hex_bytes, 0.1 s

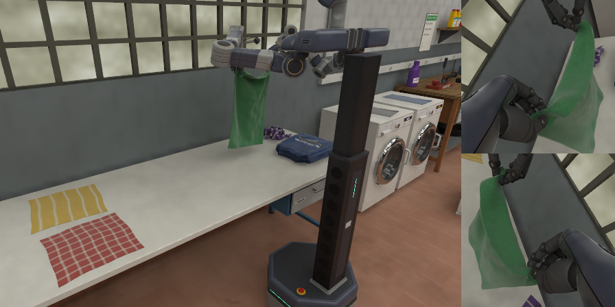R 221 272 1886, 0 100 0, -99 0 17, 0, tips 15 48 122, 25 56 126, 3 55 126, -12 49 122, -27 51 110. L 53 272 1753, 0 100 1, -7 1 -100, 1, tips 18 -43 122, 23 -59 125, 3 -58 125, -13 -53 121, -28 -55 109. Base. Camera 1611, 0 40 92, 100 0 0

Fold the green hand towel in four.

800800800800800800FFF8008008008008008008008008008008008008008008008057FF802800800800FFF800800800800800800800800800800800800800800800800800800
